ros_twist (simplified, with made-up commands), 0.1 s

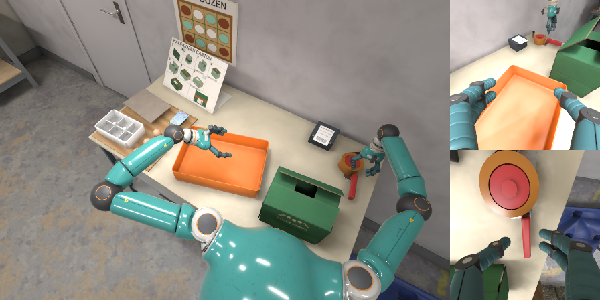R 622 -287 112, -14 0 -99, -2 -100 0, 46, tips 0 -32 145, 12 31 147, -12 31 147. L 435 305 265, 50 -65 -57, -82 -56 -10, 95, tips 0 57 145, 12 -55 146, -12 -56 146. Base. Camera -138 78 1117, 52 21 -83, 36 -93 -1

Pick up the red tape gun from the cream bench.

right_twist: {linear: {x: -0.012, y: -0.005, z: -0.141}, angular: {x: 0.00, y: 0.00, z: 0.00}}
right_gripper: {position: 0.042}
right_thumb: {thumb_x: 0.000, thumb_y: 0.027, thumb_z: 0.000}
right_index: {index_x: 0.000, index_y: -0.031, index_z: 0.001}
right_middle: {middle_x: 0.000, middle_y: -0.029, middle_z: -0.001}
left_twist: {linear: {x: 0.000, y: 0.000, z: 0.000}, angular: {x: 0.00, y: 0.00, z: 0.00}}
left_gripper: {position: 0.095}
left_thumb: {thumb_x: 0.000, thumb_y: 0.000, thumb_z: 0.000}
left_index: {index_x: 0.000, index_y: 0.000, index_z: 0.000}
left_middle: {middle_x: 0.000, middle_y: 0.000, middle_z: 0.000}
cmd_vel: {linear: {x: 0.000, y: 0.000}, angular: {z: 0.00}}
